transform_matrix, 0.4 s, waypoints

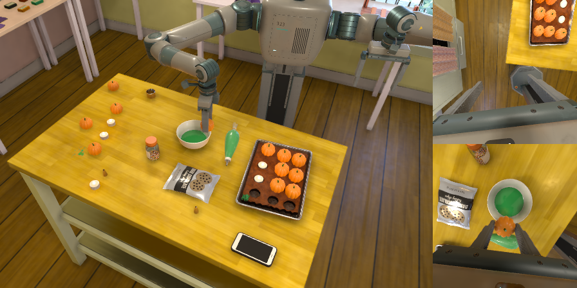R 574 -294 131, 0 0 -100, -100 0 0, 57. L 429 325 323, 0 0 -100, 0 -100 0, 128. Base. Camera 1614 -67 1075, -70 -13 -71, -19 98 2
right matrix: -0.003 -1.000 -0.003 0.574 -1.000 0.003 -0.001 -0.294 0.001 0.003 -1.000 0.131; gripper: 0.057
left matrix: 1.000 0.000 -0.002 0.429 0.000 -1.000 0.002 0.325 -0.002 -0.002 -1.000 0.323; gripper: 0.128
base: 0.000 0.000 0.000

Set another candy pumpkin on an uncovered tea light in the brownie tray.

right matrix: -0.002 -1.000 0.001 0.623 -1.000 0.002 0.003 -0.136 -0.003 -0.001 -1.000 0.116; gripper: 0.052
left matrix: 1.000 0.000 -0.002 0.429 0.000 -1.000 0.001 0.325 -0.002 -0.001 -1.000 0.323
base: 0.000 0.000 -0.001
